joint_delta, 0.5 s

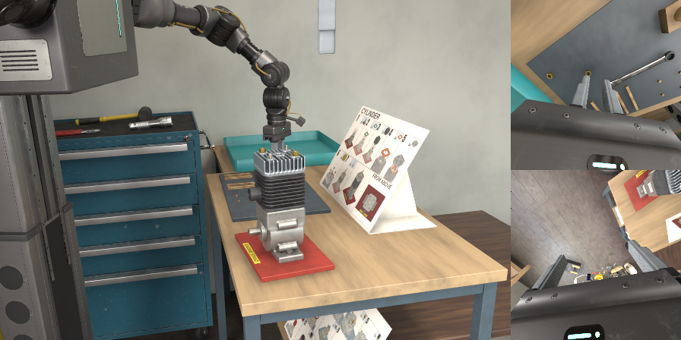R joints 127 25 -128 83 -75 36 141, 585 -293 498, 0 0 -100, 0 100 0, 110. L joints 76 60 -120 75 -47 3 -99, 447 564 93, 0 0 -100, -46 -89 0, 24. Torso joints 917. Base. Camera 567 -980 518, -12 95 -29, 99 12 -4

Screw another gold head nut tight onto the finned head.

R500500500501500500501500 L438478514414544534540500 B500500500
